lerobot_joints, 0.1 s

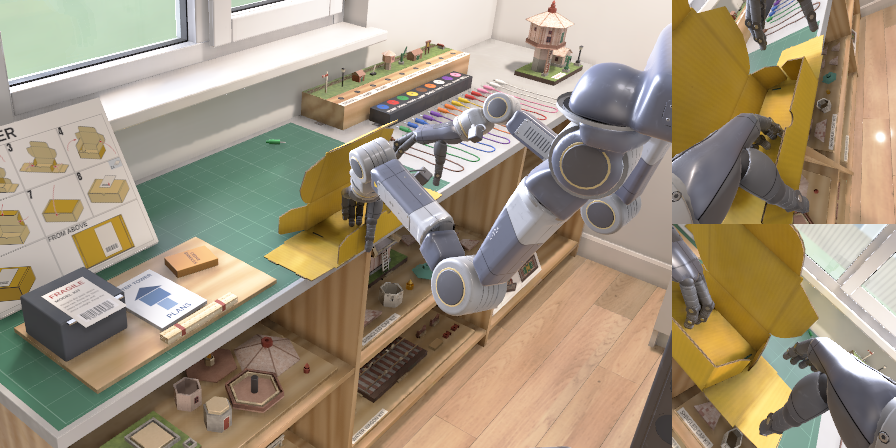R joints 18 19 -13 91 28 -63 -25, 576 -180 830, 23 13 -96, 91 33 26, 91, tips 15 -6 125, 21 100 125, 4 100 125, -13 101 122, -27 98 106. L joints 6 31 -25 76 30 -74 -31, 541 48 779, -3 5 -100, -65 76 5, 91, tips 15 7 124, 21 -96 125, 4 -102 124, -12 -90 122, -27 -91 108. Torso joints 547. Base. Camera -199 1167 1572, 51 -70 -50, -78 -62 6
{"right_j1.pos": 18.2, "right_j2.pos": 19.2, "right_j3.pos": -13.5, "right_j4.pos": 91.4, "right_j5.pos": 27.5, "right_j6.pos": -62.8, "right_j7.pos": -24.7, "right_grip.pos": 95, "right_thumb_x.pos": 15.0, "right_thumb_y.pos": -6.2, "right_thumb_z.pos": 124.6, "right_index_x.pos": 21.2, "right_index_y.pos": 100.1, "right_index_z.pos": 125.4, "right_middle_x.pos": 4.0, "right_middle_y.pos": 100.1, "right_middle_z.pos": 125.5, "right_ring_x.pos": -12.9, "right_ring_y.pos": 100.7, "right_ring_z.pos": 122.1, "right_little_x.pos": -27.3, "right_little_y.pos": 97.8, "right_little_z.pos": 105.7, "left_j1.pos": 6.2, "left_j2.pos": 30.6, "left_j3.pos": -25.3, "left_j4.pos": 76.4, "left_j5.pos": 29.7, "left_j6.pos": -74.5, "left_j7.pos": -30.7, "left_grip.pos": 95, "left_thumb_x.pos": 15.4, "left_thumb_y.pos": 7.4, "left_thumb_z.pos": 124.2, "left_index_x.pos": 21.1, "left_index_y.pos": -96.0, "left_index_z.pos": 125.1, "left_middle_x.pos": 3.7, "left_middle_y.pos": -102.2, "left_middle_z.pos": 123.9, "left_ring_x.pos": -12.5, "left_ring_y.pos": -90.3, "left_ring_z.pos": 121.9, "left_little_x.pos": -27.3, "left_little_y.pos": -91.4, "left_little_z.pos": 108.4, "t1.pos": 546.9, "forward.pos": 0.0, "left.pos": 0.0, "turn_left.pos": 0.0}

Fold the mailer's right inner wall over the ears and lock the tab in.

{"right_j1.pos": 19.1, "right_j2.pos": 15.3, "right_j3.pos": -13.0, "right_j4.pos": 94.1, "right_j5.pos": 28.9, "right_j6.pos": -58.9, "right_j7.pos": -27.7, "right_grip.pos": 100, "right_thumb_x.pos": 15.0, "right_thumb_y.pos": -14.3, "right_thumb_z.pos": 122.6, "right_index_x.pos": 21.2, "right_index_y.pos": 107.1, "right_index_z.pos": 123.4, "right_middle_x.pos": 4.0, "right_middle_y.pos": 108.1, "right_middle_z.pos": 124.5, "right_ring_x.pos": -12.9, "right_ring_y.pos": 108.7, "right_ring_z.pos": 121.1, "right_little_x.pos": -27.3, "right_little_y.pos": 102.8, "right_little_z.pos": 102.7, "left_j1.pos": 5.7, "left_j2.pos": 31.3, "left_j3.pos": -25.8, "left_j4.pos": 74.1, "left_j5.pos": 28.9, "left_j6.pos": -75.6, "left_j7.pos": -30.2, "left_grip.pos": 79, "left_thumb_x.pos": 15.0, "left_thumb_y.pos": 6.5, "left_thumb_z.pos": 124.9, "left_index_x.pos": 20.8, "left_index_y.pos": -92.8, "left_index_z.pos": 125.1, "left_middle_x.pos": 3.9, "left_middle_y.pos": -97.7, "left_middle_z.pos": 125.7, "left_ring_x.pos": -12.5, "left_ring_y.pos": -90.1, "left_ring_z.pos": 121.9, "left_little_x.pos": -27.4, "left_little_y.pos": -92.3, "left_little_z.pos": 108.4, "t1.pos": 546.2, "forward.pos": -0.1, "left.pos": 0.0, "turn_left.pos": 0.0}
